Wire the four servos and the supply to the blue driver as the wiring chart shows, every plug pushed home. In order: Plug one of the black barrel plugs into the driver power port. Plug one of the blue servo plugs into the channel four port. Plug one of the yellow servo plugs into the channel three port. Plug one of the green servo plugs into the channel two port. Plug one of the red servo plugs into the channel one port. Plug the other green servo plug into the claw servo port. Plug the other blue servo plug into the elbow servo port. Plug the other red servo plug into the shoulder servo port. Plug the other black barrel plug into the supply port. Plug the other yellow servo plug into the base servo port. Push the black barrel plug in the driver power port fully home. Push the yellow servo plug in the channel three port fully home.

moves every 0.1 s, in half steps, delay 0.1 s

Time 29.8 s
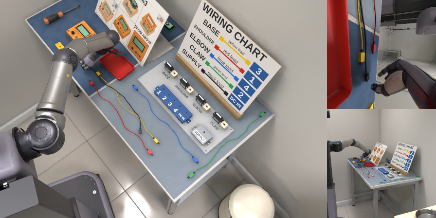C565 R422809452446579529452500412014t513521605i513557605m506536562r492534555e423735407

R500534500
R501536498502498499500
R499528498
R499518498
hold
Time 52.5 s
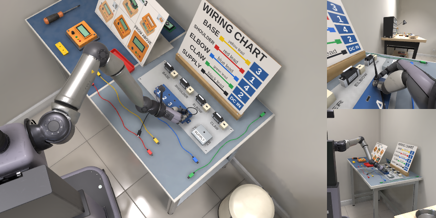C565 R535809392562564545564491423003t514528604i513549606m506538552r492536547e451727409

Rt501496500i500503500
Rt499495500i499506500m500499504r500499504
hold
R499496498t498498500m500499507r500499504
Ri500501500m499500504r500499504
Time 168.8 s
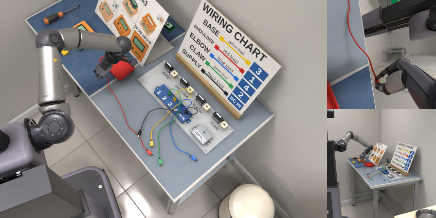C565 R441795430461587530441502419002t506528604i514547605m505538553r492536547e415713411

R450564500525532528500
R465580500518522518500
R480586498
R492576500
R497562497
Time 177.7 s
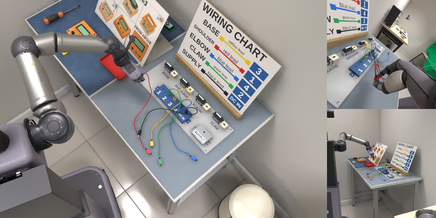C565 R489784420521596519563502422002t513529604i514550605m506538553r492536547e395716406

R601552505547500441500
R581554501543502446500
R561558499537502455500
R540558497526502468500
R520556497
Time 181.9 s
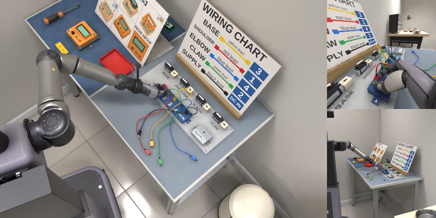C565 R510808422558562552568498427002t514530604i513550605m506538553r492536548e406743413

R499506502t498512496r500500499
R501508502494500498500t499518493i504479491
R500512506483500493500t499520491i504477489
R498516508479500492500t499521491
R494516507
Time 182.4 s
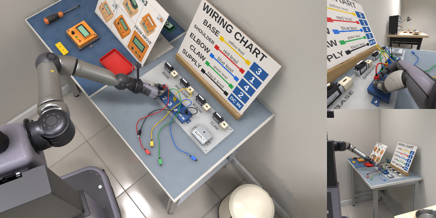C565 R511808422559562551568496427001t514531604i513550605m506538553r492536547e403750411

hold
hold
Rt498520491
hold
Rt498521490i503476488
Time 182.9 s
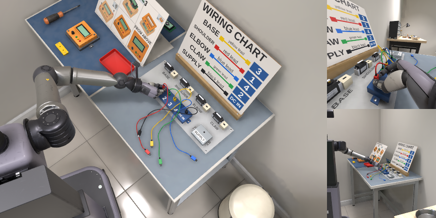C565 R510809422561564547568488427000t515531604i514550605m506538553r492536547e398760406

R501516504499500498500
R499522504497498495500
R499522504
hold
R501514504
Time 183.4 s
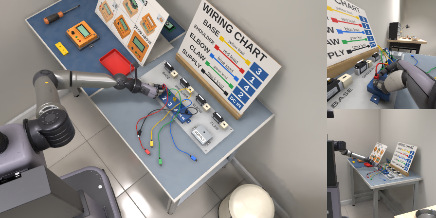C565 R510810422563562546567486427000t515531603i515550605m506538553r492536547e397765404

hold
hold
R501514504501504502500t498523489i504472485
R501516504503508505500
hold
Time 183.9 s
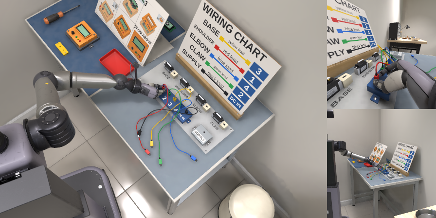C565 R510810422563562547567486428000t515532603i515551605m506538553r492536547e397766403

hold
hold
hold
R502506501
R501498498t498518493i504478490
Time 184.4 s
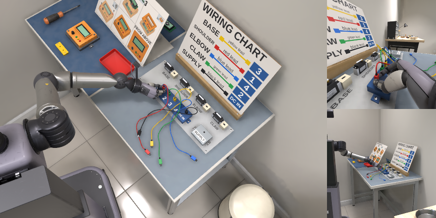C565 R510810422564562545565488425000t515532603i514551605m506538553r492536547e397766403

R501496498t499506498i501492498
Rt501500500i501501500
Rt501499500i501502500
Rt501497500i501503500
Rt500497500i500503500
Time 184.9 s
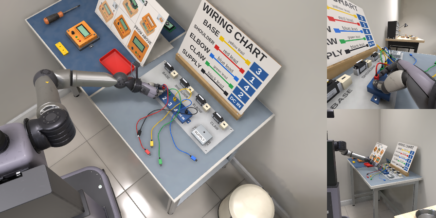C565 R510810422563563545565488425003t515530604i514553605m506538553r492536547e397764404

Ri500503500
Ri500501500
Rt499497500i499501500m500499504r500499504
Rt498496501m500499506
Rt498496501m500499506r500499504
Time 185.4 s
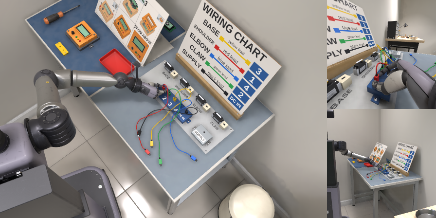C565 R511810422563563545565488425007t515527604i514556605m506538554r492536547e397764404

Rm499500505r500499505
Rt499498500m499499503
Rm500500502r500499504
hold
R495490496
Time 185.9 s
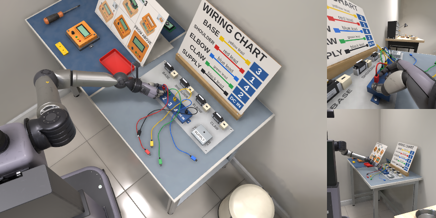C565 R511810422563563545565488425011t513523604i513556605m505536561r492534554e397764404

R490476493
R481456486499500502500
R475436480498500506500m499500501
R472418469495502515500
R471402456491502524500
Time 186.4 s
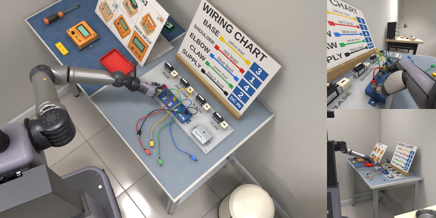C565 R509805421563564545565488425012t513522604i513556605m506536562r492534555e395756406

R473394444489504530500
R475390436486502531500
R477396437486502531500
R482404442488502532500
R486428456490502526500
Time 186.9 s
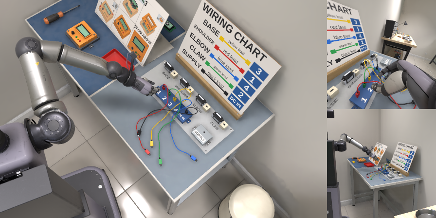C565 R502782409548579538566496425012t513522604i513556605m505536562r492534555e397717407

R493458475493500517500
hold
R499494498499500502500
R498498499
hold
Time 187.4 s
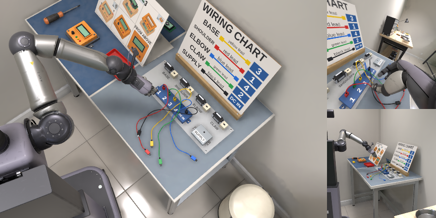C565 R500773403538586534566500425012t513522604i513556605m505536562r492534555e398707404

B500501500
B500510500
B500524500
B500534501
B499534501
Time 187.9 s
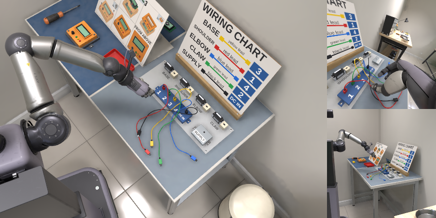C565 R497774402538586534566500425012t513522604i513556605m505536562r492534555e393707402

B499523500
hold
hold
hold
hold
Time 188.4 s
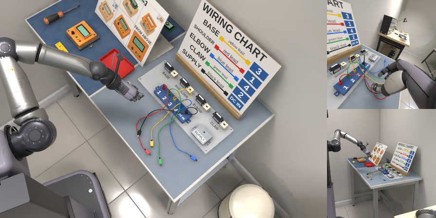C565 R487773398538586534566500425012t513522604i513556605m505536562r492534555e384708398

hold
hold
hold
hold
hold
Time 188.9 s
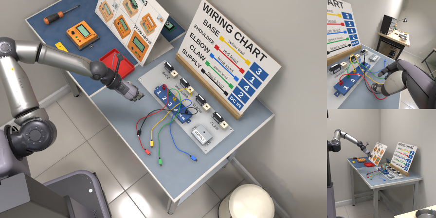C565 R487773398538586534566500425012t513522604i513556605m505536562r492534555e384708398

R501496498507506498500
R507492496520516496500
R518488495538530492500
R529484492556546488500
R538478486572562482500
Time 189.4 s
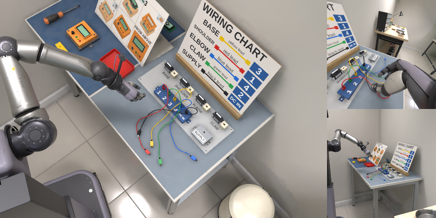C565 R489772398545579541557510418012t513522604i513556605m505536562r492534555e385707398

R544472478588576478500e534488506
R552468465603588477500e543480504
R557466450617600472500e551478503
R557468434626612469500e553484503
R552470417633620467500e553484503
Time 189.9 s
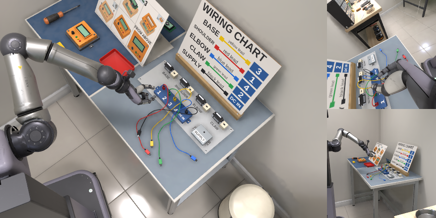C565 R500765393579540545515559421012t513522604i513556605m505536562r492534555e393704400

R545478407638626464500e558486503
R535486396641632461500e561486499
R526498393642634457500e563486498
R515508394641632454500
R505518399636630451500
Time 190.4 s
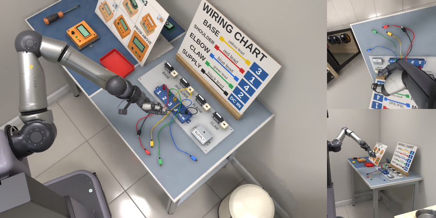C565 R511760368592502461507597522012t513522604i513556605m505536562r492534555e406701400

R498524408629626451500
R494526421619618450500
R493526431607610450500
R494526444593598453500
R493522454580586457500
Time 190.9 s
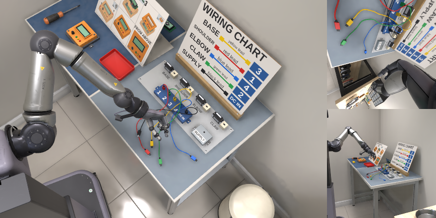C565 R509767348536541416576539552012t513522604i513556605m505536562r492534555e418698398

R494518463565572463500
R496514472551556469500
R496510480535540479500
R497504489520522487500
hold
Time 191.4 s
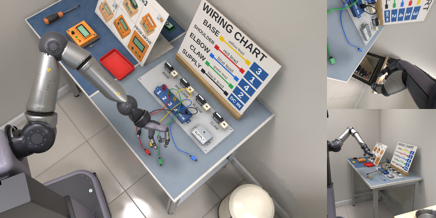C565 R508772342512569429598502519012t513522604i513556605m505536562r492534555e425699397

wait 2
R498500499500500500500
Rt500499500i499501500
R498514499
R496534499
R498562499i500501500
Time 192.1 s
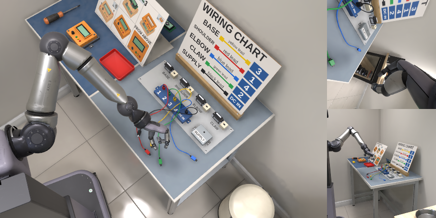C565 R508772342512571430599500516013t513521604i513557605m505536562r492534555e426699397

R498588501
R498610501500502500500
R498624501
R496618499
R496600499
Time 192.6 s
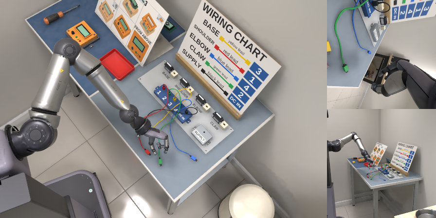C565 R508789342511570430599500516013t513521604i513558605m505536563r492534555e431717404

R497576497
R497556497
R498534499
R498516499
hold
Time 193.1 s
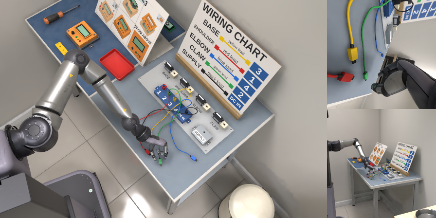C565 R508809342511570430599500516013t513521604i513558605m505536563r492534555e433733406

R498500499
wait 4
R498496501
hold
hold
hold
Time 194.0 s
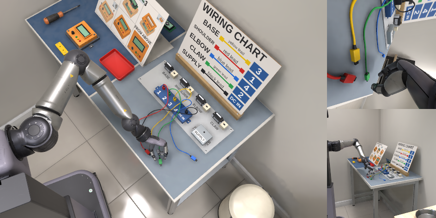C565 R508809342511571430599500516013t513521604i513558605m505536563r492534555e433734406

R498512499
R499526498
R499534498500498500500
R499536498
R499528498
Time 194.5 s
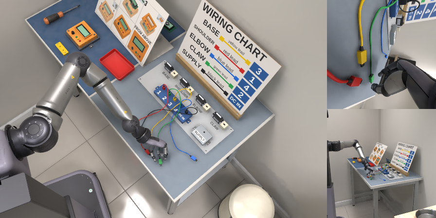C565 R508813342511571430599500516013t513521604i513558605m505536563r492534555e434737406

R498518499
R498508499
hold
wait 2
Rt501507499i501493499m500500499r500500499
Rt502513497i502487497m501500497r500500498
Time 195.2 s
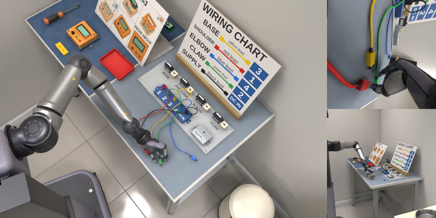C565 R508817342512570430599500516013t512521604i513558605m505536563r492534555e434741406

Rt502517495i503483495r500500497
R498500499502500501500t501514496i502485495m500500497
Rm500500497r500500498
Rr500500498
R498498499t501511496i502487495m500500497r500500498
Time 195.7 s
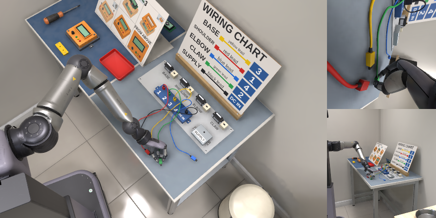C565 R508817342511571430599500516001t513530603i513551604m505536559r492534552e434741405

Rr500500498
Rm500500497r500500498
Rt501507498i501492498r500500498
Rt501502499i501496499m500500498r500501498
Rm500501499
R498490499t500502500
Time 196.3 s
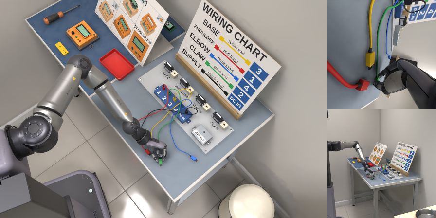C565 R508817342511571431599500516002t513529603i513551604m506537554r492534549e434740405

R498472499i500497500r500501500
R498446499m500500501
R498420499501504498500r500501501
R502394499500518500500t500504499i500496499m500500502
R504374499500540500500i501496499r500500501
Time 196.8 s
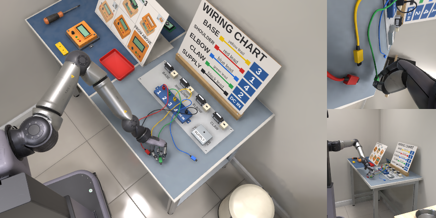C565 R508811342511571431599500517003t513528604i513551605m506537554r492535548e434733406

R521378506500558500500t501505499i501495498
R546402520498568499500i501494498
R571434534504568499500t501506498i501493498m500500499r500500499
R589464543516562494500i501495499m500500498
R593484545531552488500t500504499i500496499m500500499
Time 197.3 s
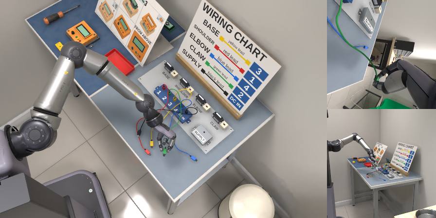C565 R514787345484572432597500477003t513529604i513550605m506537555r492535549e437717401

R590492541543544482500t500505499i500495499
R584494540550540473500t501506499i501493498
R584494542552538467500t501507498i501492498m500500499
R585494542550536465500t501508497i502491497r500501499
R587496545549536462500t501509497
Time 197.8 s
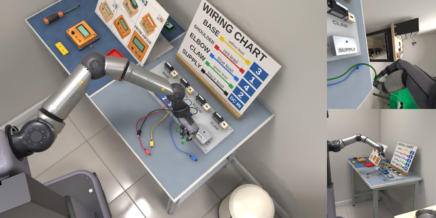C565 R534785356477591465583500444002t513529604i513550605m506537554r492535548e454718392

R587496545546534457500t501510497i502490497
R585498544545534455500
R584498546545526453500
R584498546547516449500
R581500543546506445500
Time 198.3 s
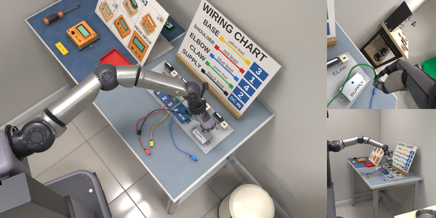C565 R552785366499600499567500426002t513529604i514550605m506537553r492536547e463723384

R576504539546502443500
R565512534546500443500
R552520528546500443500
R537536522540500451500
R523552513527500464500
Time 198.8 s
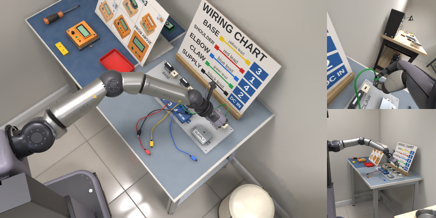C565 R572787377541584535564502423002t513529604i514550605m506537553r492536547e467726380

R510560507515500477500
R503556503t501508498i500491497m500501499
R500542500t501505499i500495498m500501500
Rt501504499i500496498m500500501r500499501
Rm500499503r500499502
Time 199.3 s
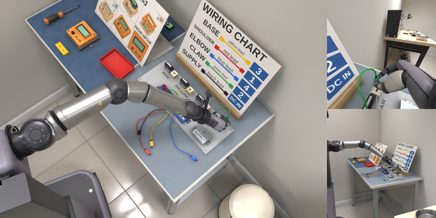C565 R576798379554571545564501423003t513529604i513550605m506538553r492536547e469734377

Ri501496499
hold
hold
hold
hold
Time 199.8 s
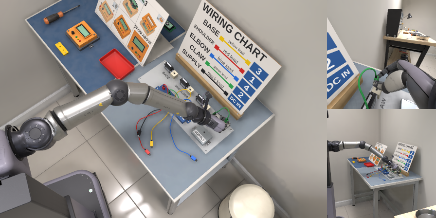C565 R576800379554571545564501423002t513529604i513551605m506537555r492535549e470735377

R494496498
hold
hold
hold
R494510498505500497500
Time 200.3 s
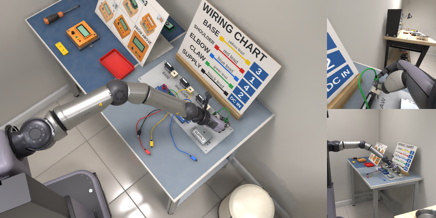C565 R575800379554571545564501423002t513529604i514551605m506537555r492535549e470735377

R495520496509502492500
R495526496509502490500
R495522496510502488500
hold
hold
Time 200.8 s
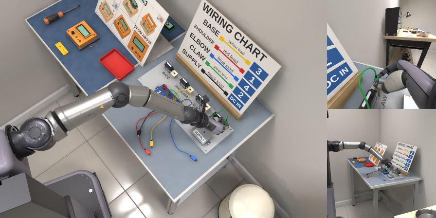C565 R575804379558565549563501422002t513529604i514551605m506537555r492535549e470737376

hold
hold
R498500499i501494498m500500501r500499501
R498502499501502498500t501506498i501493498
R498504499m500500499r499500500
R496504501
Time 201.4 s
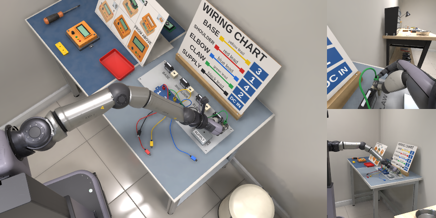C565 R575805379559564549563502422002t513529604i514551605m506537556r492535550e471738376

R496506501r500501499
R496506501
R496506499498500499500
R498508499t500507498i500492498r500500499
Rt500509497i501491497m500501499
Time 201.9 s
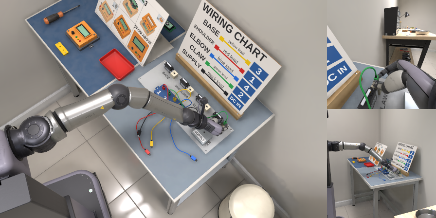C565 R575806379560564549562501422002t514529604i514551605m506537555r492536549e470741376

Rt499510497i501489497m500501498r500500498
Rt499512496i502488495
Rt499513496i502487495r500501499
Rt499513495i502486494
Ri502486495
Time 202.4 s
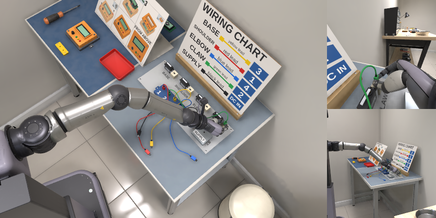C565 R576807379560564548562500422002t515530604i513550605m506538553r492536547e470742376

R495504503497500497500t500519492i504480492
R494508507492500491500t500521491i504478490
R494512507488500490500
R494512505
R495512503i504477489
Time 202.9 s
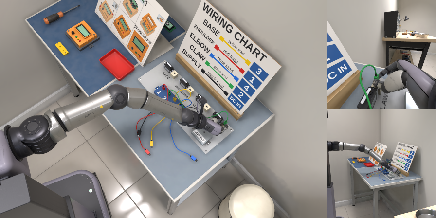C565 R575807379563563546562495422001t515531604i514550605m506538553r492536547e468746378

hold
hold
hold
hold
R498510508494498498500t498522491
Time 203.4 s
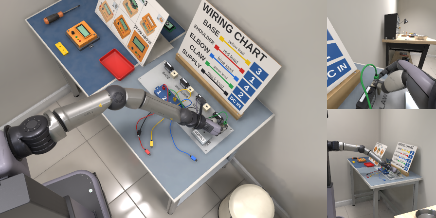C565 R575808379564563545562493422001t515531604i513550605m506538553r492536547e467748379

R495516509490496497500t499522490i505476488
R496518507
hold
hold
Rt498522490
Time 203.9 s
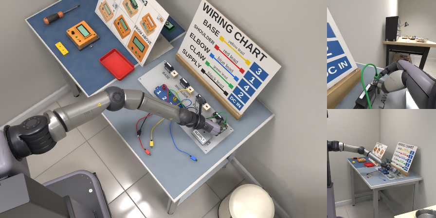C565 R575809379565563543563488423000t515531603i513550605m506538553r492536547e466752380

hold
hold
R496498505500500500500
R496492501t497516493i503481492
Rt499506498i501493498
R496494499t501499500i498500500
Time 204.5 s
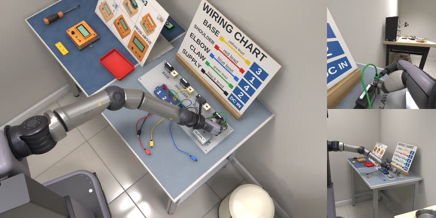C565 R575809379565563543563488423000t515531603i516551605m506538553r492536547e466751380

Rt501498500i493503500
Rt501497500i497503500
Rt501496500i499504499
hold
Ri499501500
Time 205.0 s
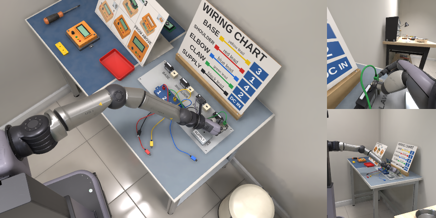C565 R575808379564563543563488423005t515528604i513554605m506538553r492536547e466749380

Rt500497500
hold
Rt499496501
Rt499496501
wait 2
Rt497500501i501494500m499499510r500497509
Rt497501501
Rt497501501i501494500r500498507
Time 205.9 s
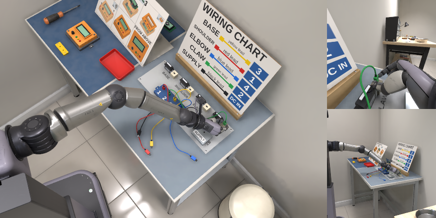C565 R575808379565563543563488423007t516526603i513554606m506537554r492536548e466749380

Rt497502501i500499500
Rt498501499i500495498
Rt499509496i502487495m500500498r500501498
Rt501516493i504480491m500500497r500500497
Rt501519493i504479491
